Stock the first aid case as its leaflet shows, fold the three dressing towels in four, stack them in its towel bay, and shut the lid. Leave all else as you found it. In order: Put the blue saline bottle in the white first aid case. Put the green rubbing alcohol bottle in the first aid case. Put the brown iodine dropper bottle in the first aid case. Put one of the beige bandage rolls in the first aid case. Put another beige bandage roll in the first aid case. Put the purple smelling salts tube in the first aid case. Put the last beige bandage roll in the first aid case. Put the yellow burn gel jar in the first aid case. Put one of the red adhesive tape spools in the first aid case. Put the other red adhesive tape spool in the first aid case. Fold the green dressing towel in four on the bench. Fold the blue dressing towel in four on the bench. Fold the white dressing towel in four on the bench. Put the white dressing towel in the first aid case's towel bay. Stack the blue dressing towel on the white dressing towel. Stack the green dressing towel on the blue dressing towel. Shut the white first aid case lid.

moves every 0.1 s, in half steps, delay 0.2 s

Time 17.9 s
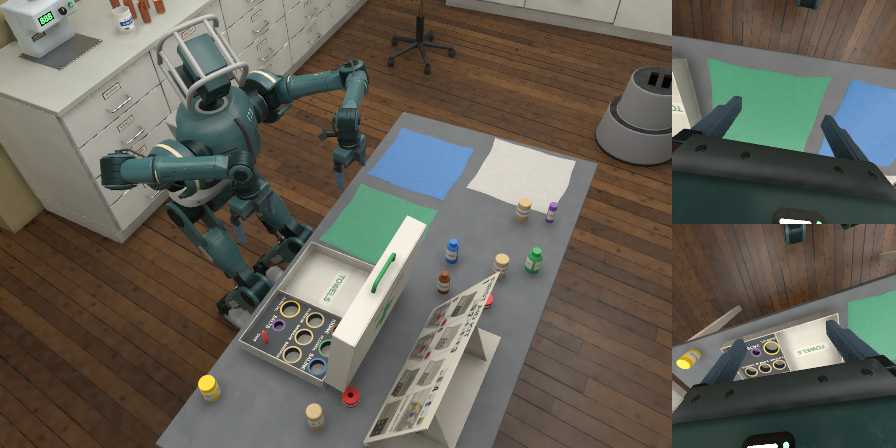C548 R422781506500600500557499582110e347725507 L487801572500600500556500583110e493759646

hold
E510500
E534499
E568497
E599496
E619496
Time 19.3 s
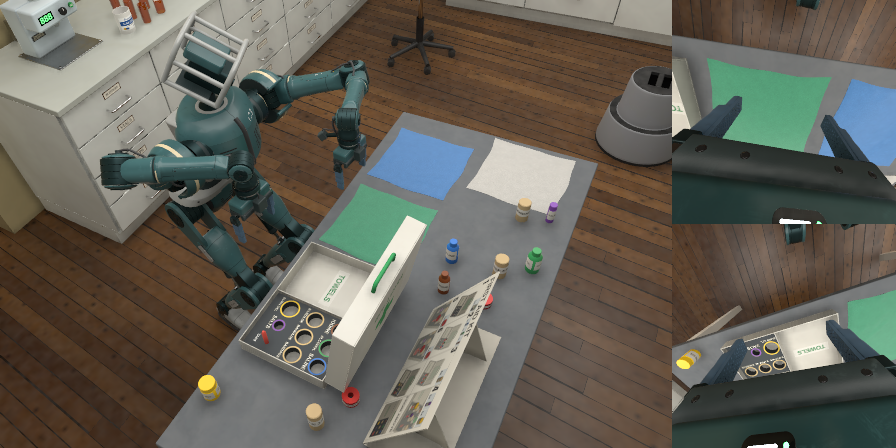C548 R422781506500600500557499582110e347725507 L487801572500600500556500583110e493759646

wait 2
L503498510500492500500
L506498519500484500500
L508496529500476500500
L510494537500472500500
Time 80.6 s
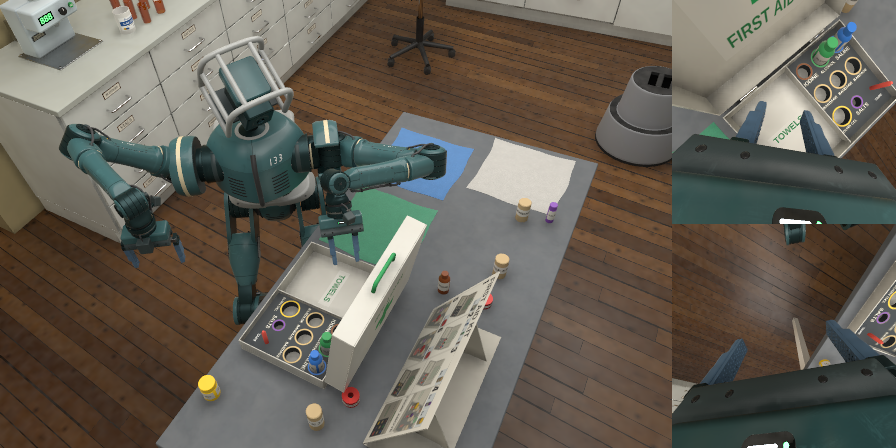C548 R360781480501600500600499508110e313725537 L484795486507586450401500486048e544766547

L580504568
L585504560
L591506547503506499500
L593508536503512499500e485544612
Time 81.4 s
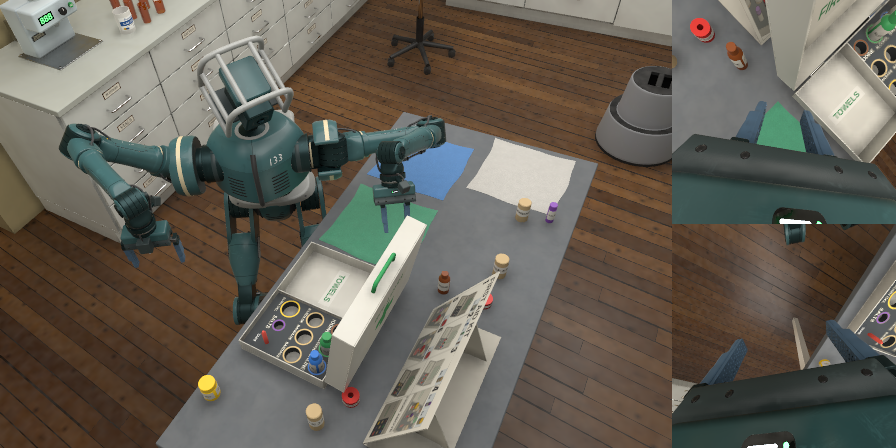C548 R360781480501600500600499508110e313725537 L520797510502586450400499494048e549782598

L580520454500520500500
L563524431500520500500
L543524418499520497500
L526524415499518497500
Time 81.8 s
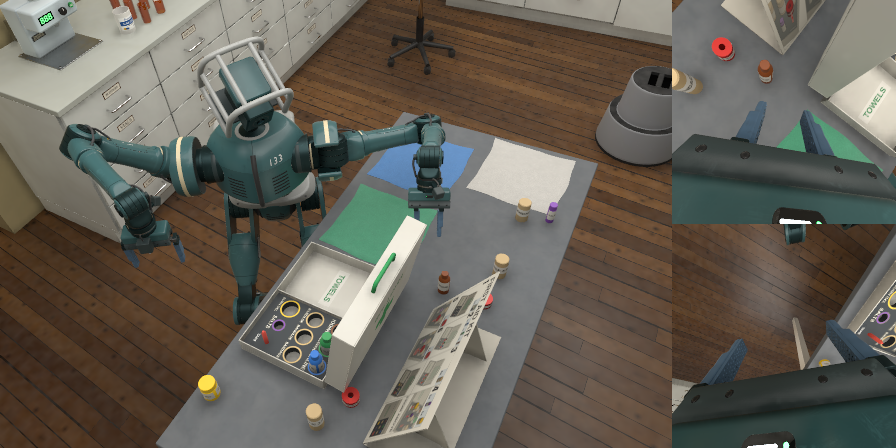C548 R360781480501600500600499508110e313725537 L542801503494587451401499511048e549782598

L516520427498512499500
L510514444498508499500
L504506472
L499502490
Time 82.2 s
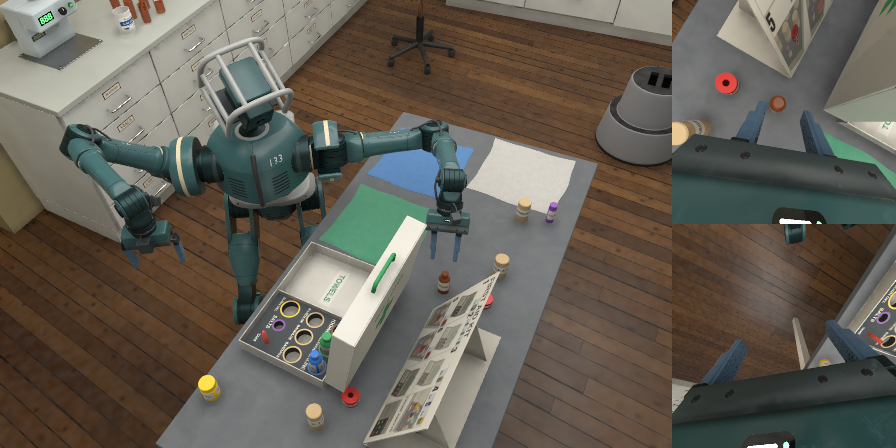C548 R360781480501600500600499508110e313725537 L548806488489587451402500522048e551779587

L498500499500500500500
hold
L500500500
L500506500
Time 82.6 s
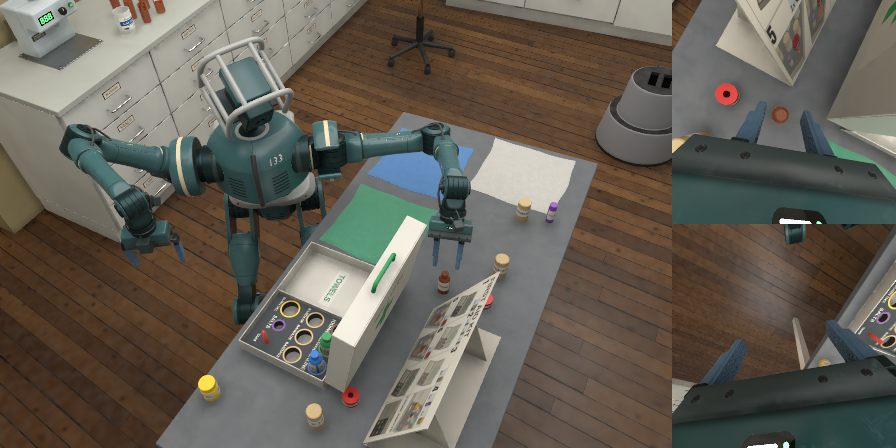C548 R360781480501600500600499508110e313725537 L548807484488587452403500524048e552778584

L500514500
L501522498
L501528498
L500532500
L498530499
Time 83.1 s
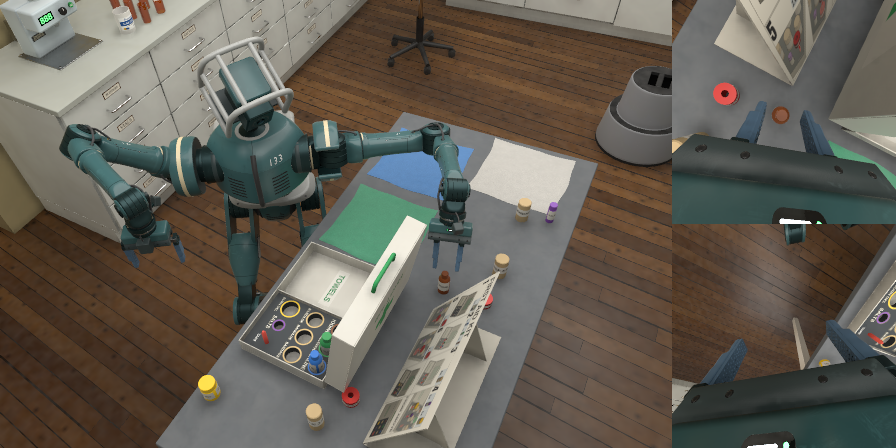C548 R360781480501600500600499508110e313725537 L549811484488587452403500524048e551778585

L498526499
L498518499
L500508500
hold
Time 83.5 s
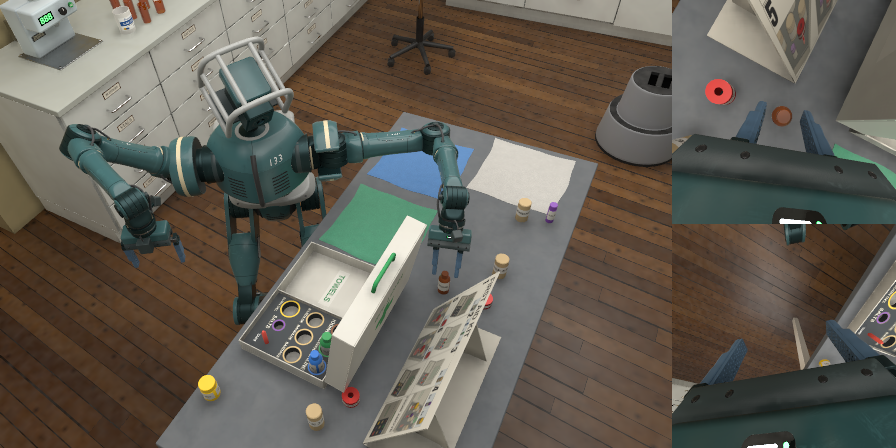C548 R360781480501600500600499508110e313725537 L548816484488587452403500524048e551778585

hold
hold
L500500500500500500495
hold
L500500500500500500495
